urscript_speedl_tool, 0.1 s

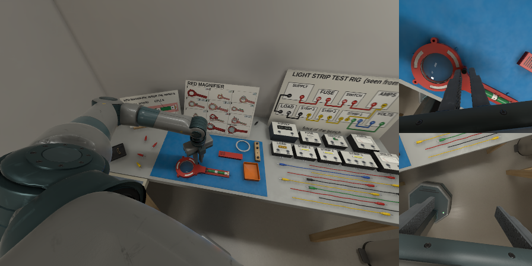R 573 325 20, 0 100 0, 84 0 -55, 128. L -7 709 405, 0 100 0, 89 0 46, 17. Base. Head 33 50. Camera 755, 0 77 64, 100 0 0

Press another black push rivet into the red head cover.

speedl(in_tool([-0.002, -0.004, -0.002, 0.00, 0.00, 0.00]), a=5) # right
rq_move(0) # right
speedl(in_tool([-0.085, 0.207, -0.026, 0.00, 0.00, 0.00]), a=5) # left
rq_move(216) # left
set_base([0.000, 0.000, 0.00])
set_head([0.00, 0.00])
